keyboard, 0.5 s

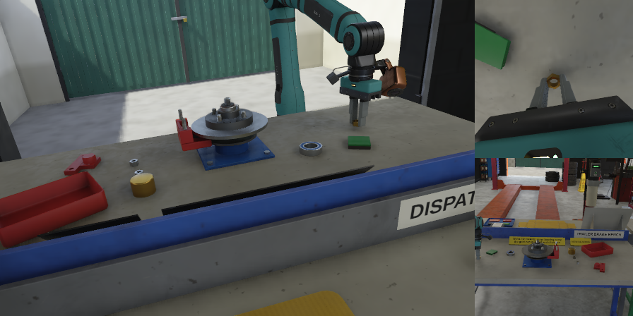R 319 346 945, 0 100 0, -45 0 89, 23. Camera 371, -3 42 91, 100 8 0

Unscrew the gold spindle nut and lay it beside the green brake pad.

> d1 f5 x23
